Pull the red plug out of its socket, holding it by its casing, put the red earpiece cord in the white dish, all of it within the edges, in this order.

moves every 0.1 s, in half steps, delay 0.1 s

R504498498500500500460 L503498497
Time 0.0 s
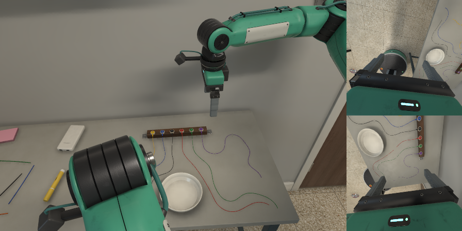C542 R526620398501600500496500600110e616569424 L483610291500600500497500600110e523580210

R499502502500506500460
R491510508500518500460
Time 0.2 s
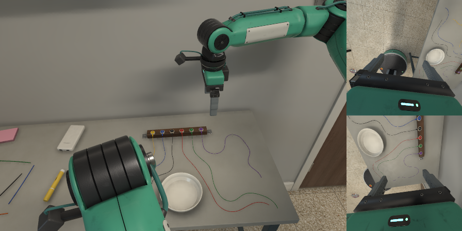C542 R527620398501600500496500600091e616569424 L483610291500600500497500600110e523580210

R485518514500528500460
R483524517500534500462
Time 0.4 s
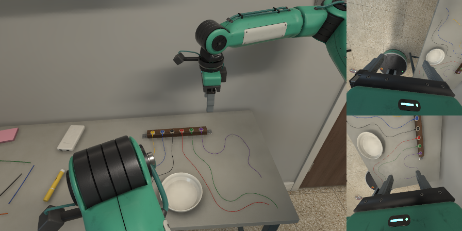C542 R525621399501600500504500600053e615569424 L483610291500600500497500600110e523580210

R480526517502536501500
R480528517502538501500
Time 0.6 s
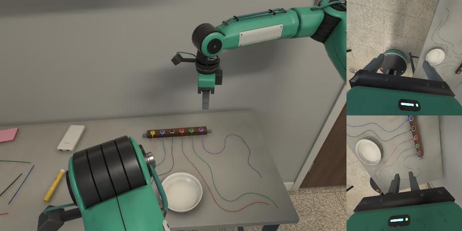C542 R523624401501600500517500599026e614569423 L483610291500600500497500600110e523580210

R481530515500538500500
R483530517499538502500
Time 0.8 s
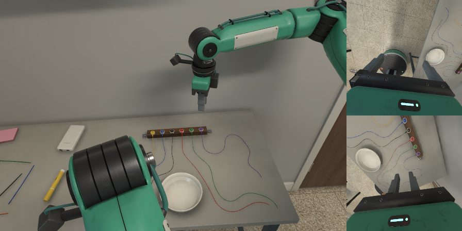C542 R520628403501600500531500595026e612568423 L483610291500600500497500600110e523580210

R481528515500538503500
R484530515502538501500
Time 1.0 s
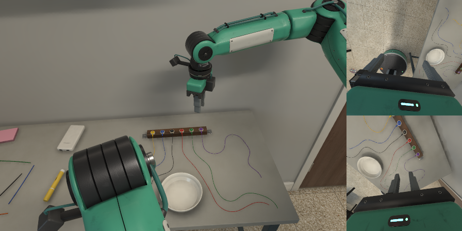C542 R518631405501600499544500590026e610568423 L483610291500600500497500600110e523580210

R484530515500538500500
R483530514500538500500
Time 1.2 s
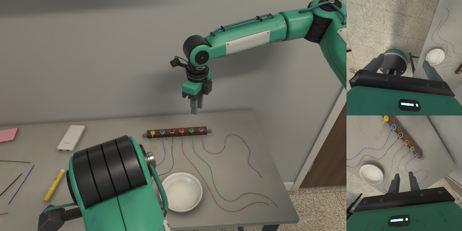C542 R516635407501600500556500583026e608568423 L483610291500600500497500600110e523580210

R483532514502538501500
R485532514502538501500
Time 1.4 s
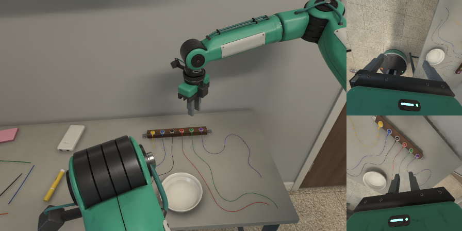C542 R514638408501600500567500575026e605568422 L483610291500600500497500600110e523580210

R485532514500538503500
R485532514499538502500
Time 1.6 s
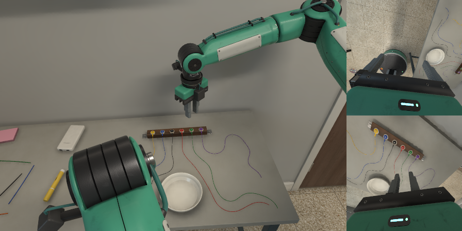C542 R512642410501600500576499564026e603567422 L483610291500600500497500600110e523580210

R485532514500538500500
R485532514502538501500
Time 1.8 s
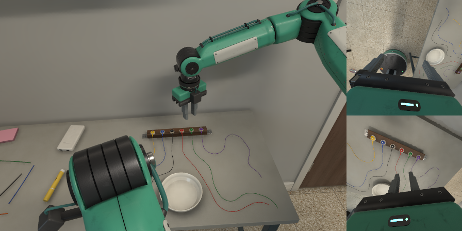C542 R510646412501600499585500553026e601567421 L483610291500600500497500600110e523580210

R485532511502538501500
R487532512499538502500
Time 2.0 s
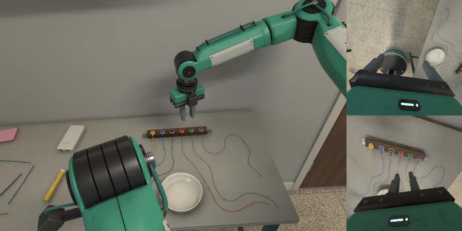C542 R508650413500600500591500541026e598566421 L483610291500600500497500600110e523580210

R487534512499538502500
R487534512502538501500
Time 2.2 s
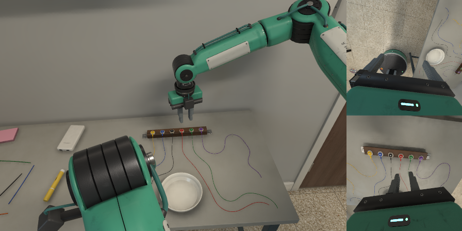C542 R506653414500600499596500528026e595566420 L483610291500600500497500600110e523580210

R489530509502534501500
R492522506502526501500
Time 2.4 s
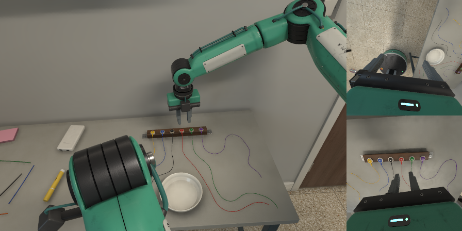C542 R505657416500600500599500514026e592566419 L483610291500600500497500600110e523580210

R496512505500516500500
R499502502500508500500
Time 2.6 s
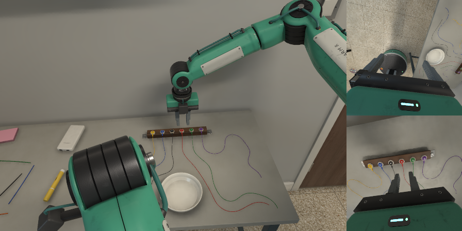C542 R504660417500600500600500506026e590566419 L483610291500600500497500600110e523580210

hold
hold
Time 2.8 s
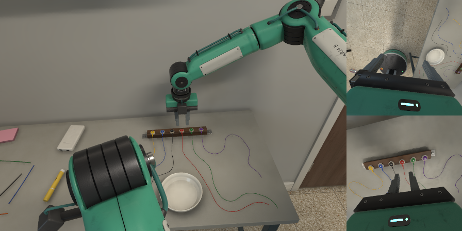C542 R504660417500600500600500503026e589566418 L483610291500600500497500600110e523580210

hold
hold
R505496497
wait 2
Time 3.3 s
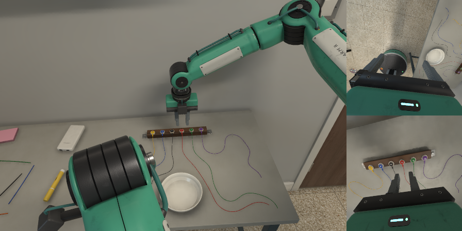C542 R504660417500600500600500504026e590566419 L483610291500600500497500600110e523580210

hold
R501506498
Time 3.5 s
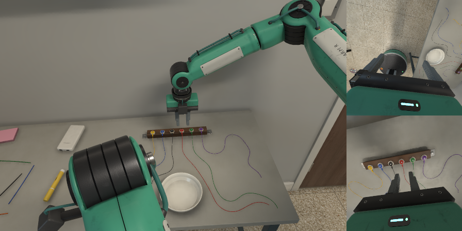C542 R504660417500600500600500504026e590566419 L483610291500600500497500600110e523580210

R500518500
R500536503
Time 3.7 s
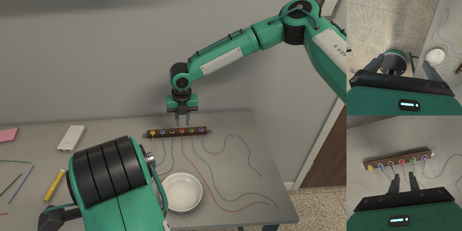C542 R504661417500600500600500504026e589567419 L483610291500600500497500600110e523580210

R499548504
R499550502
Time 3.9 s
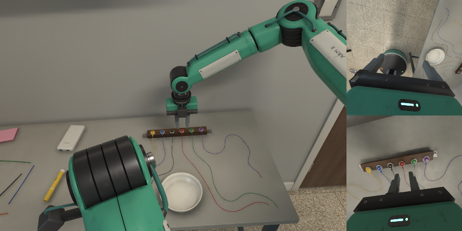C542 R504666417501600500600499504026e588568418 L483610291500600500497500600110e523580210

R500544500500500503500
R501534498
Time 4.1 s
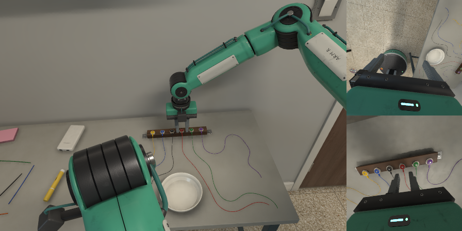C542 R503671417501600500600499504026e585569418 L483610291500600500497500600110e523580210

R503526500
R501516498
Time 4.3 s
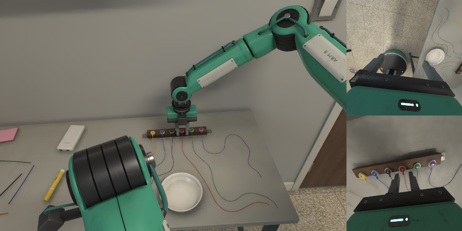C542 R503675418500600500600500504026e584571418 L483610291500600500497500600110e523580210

R501508498
R501502498
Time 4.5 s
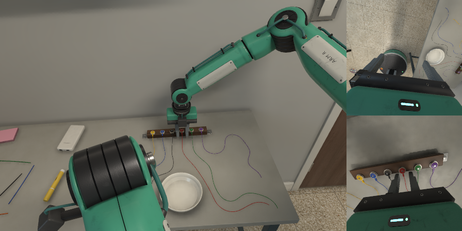C542 R503677418500600500600500504026e583572418 L483610291500600500497500600110e523580210

hold
hold
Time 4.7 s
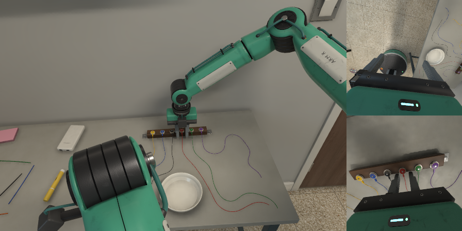C542 R503677418500600500600500504026e583572418 L483610291500600500497500600110e523580210

R504496498500500500474
hold
hold
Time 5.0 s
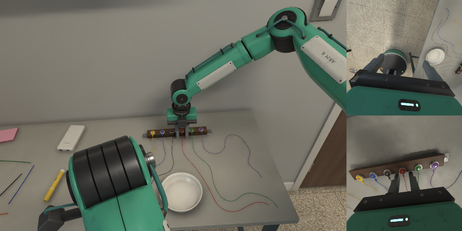C542 R503677418500600500600500504025e583572418 L483610291500600500497500600110e523580210

hold
hold
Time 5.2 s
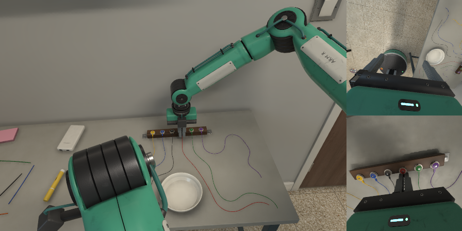C542 R503677418500600500600501504003e583572418 L483610291500600500497500600110e523580210

R504496495
hold
R504496493
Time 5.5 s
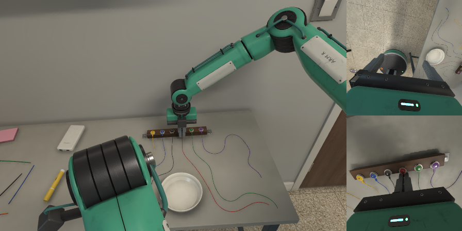C542 R503677418499600500600501504003e583572418 L483610291500600500497500600110e523580210

R505496488
R504496483 L503498497
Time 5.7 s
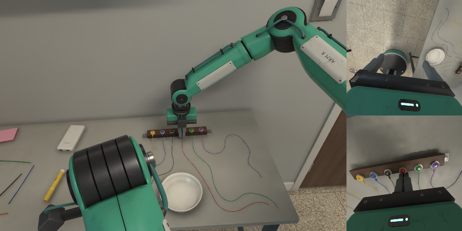C542 R503677417499600500600501504003e583572418 L483610292500600500497500600110e523580210

R504496480
R503496484
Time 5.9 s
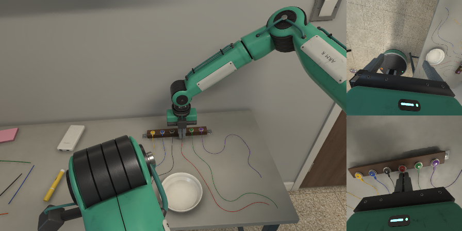C542 R503677415500600500600500504003e583571418 L483610291500600500497500600110e523580210

R502498489
hold
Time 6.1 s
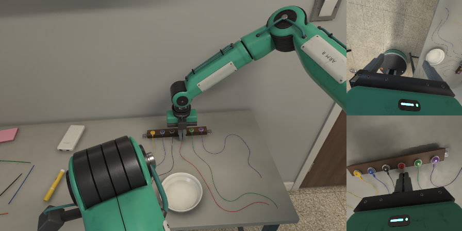C542 R503677414500600500600500504003e582571417 L483610291500600500497500600110e523580210

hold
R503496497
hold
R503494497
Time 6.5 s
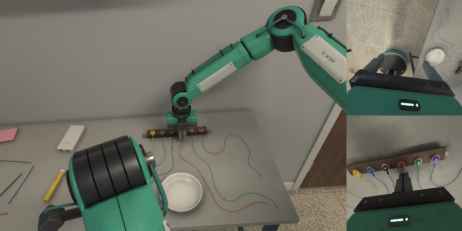C542 R503677414500600500600500504003e582571417 L483610291500600500497500600110e523580210

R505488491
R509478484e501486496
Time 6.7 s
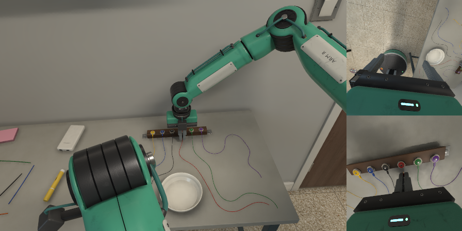C542 R503677413500600500600500504003e582571417 L483610291500600500497500600110e523580210

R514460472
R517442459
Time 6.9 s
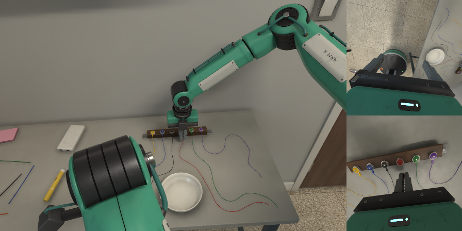C542 R504675412500600500600500503004e583570417 L483611292500600500497500600110e523580210

R522426447
R526414440
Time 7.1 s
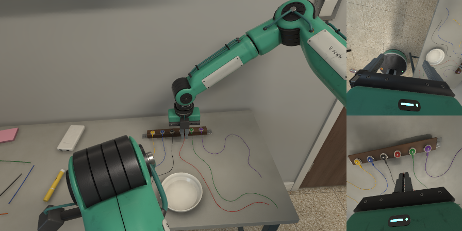C542 R506668407499600500600501504003e586567417 L483610291500600500497500600110e523580210

R528410437
R528408437
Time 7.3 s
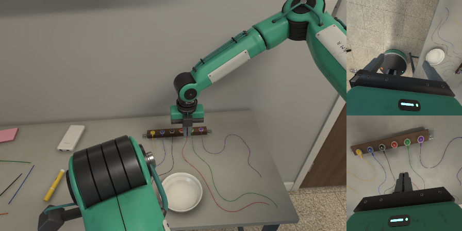C542 R508659401499600500600501504003e590563417 L483610291500600500497500600110e523580210

R528408437
R527406439
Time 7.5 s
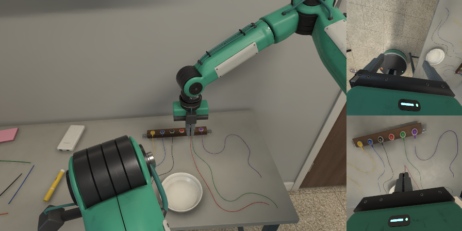C542 R511650394499600500600501504003e594559417 L483610291500600500497500600110e523580210

R527406439
R526404440e520452480
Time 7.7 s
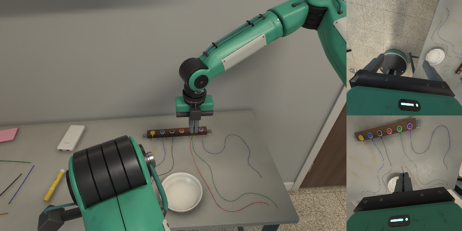C542 R513640388499600500600501504003e597554416 L483610291500600500497500600110e523580210

R524404442e518452479
R524404442e517454478
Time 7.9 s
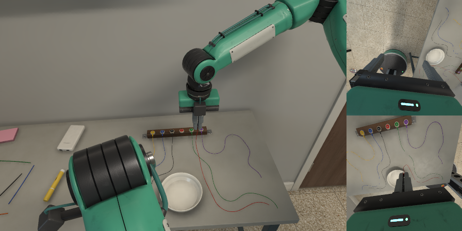C542 R516630382499600500600501503003e600550414 L483610291500600500497500600110e523580210

R526404443
R524402444
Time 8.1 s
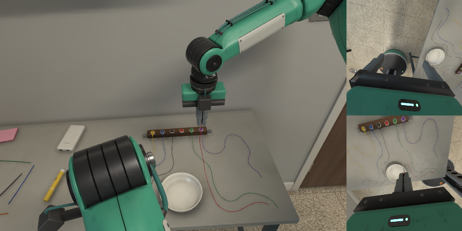C542 R518621376500600501600500503003e602545411 L483610291500600500497500600110e523580210

R523400446
R522400447
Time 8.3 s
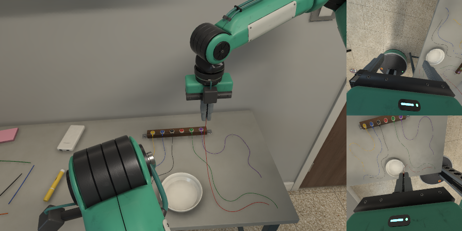C542 R521610371500600501600500503003e605540409 L483610291500600500497500600110e523580210

R523400449
R523400449
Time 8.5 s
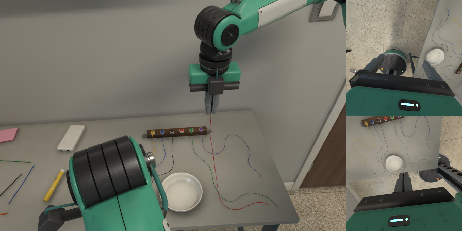C542 R523600366500600501600500504003e607535406 L483610291500600500497500600110e523580210

R522400450
R521400452e500480482
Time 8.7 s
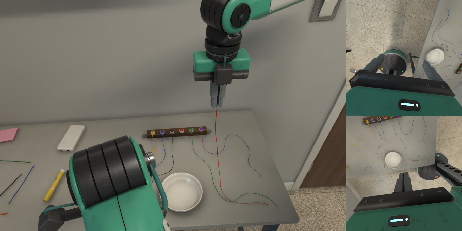C542 R525590360500600501600500504003e609531402 L483610291500600500497500600110e523580210

R519398453e495484485
R514398456e486484483
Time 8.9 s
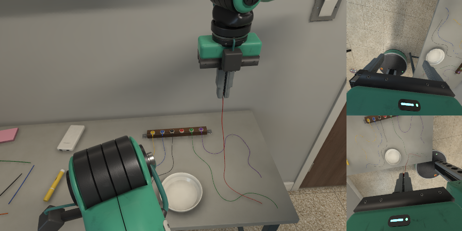C542 R527579355500600501600500504003e610528400 L483610291500600500497500600110e523580210

R500396460e477478475
R484400470e465474467
